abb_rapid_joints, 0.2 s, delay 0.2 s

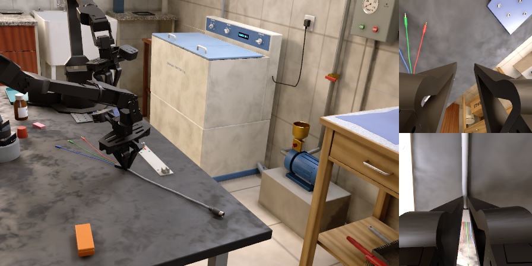R joints 55 42 66 7 67 -96, 358 -11 813, -4 14 -99, -54 -84 -9, 5. L joints 56 -14 121 -8 69 38, 243 248 945, 15 1 -99, 35 94 6, 24. Camera 616 -1035 1346, -6 93 -37, 99 9 7
T_ROB_R: MoveAbsJ [54.6,42.1,66.4,7.0,66.6,-95.6], vmax, fine, tool0;
T_ROB_R: g_MoveTo 4.5;
T_ROB_L: MoveAbsJ [55.7,-14.1,120.8,-7.9,69.3,37.7], vmax, fine, tool0;
T_ROB_L: g_MoveTo 24.4;

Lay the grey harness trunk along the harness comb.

T_ROB_R: MoveAbsJ [53.7,41.0,63.4,6.7,70.3,-94.3], vmax, fine, tool0;
T_ROB_R: g_MoveTo 0.4;
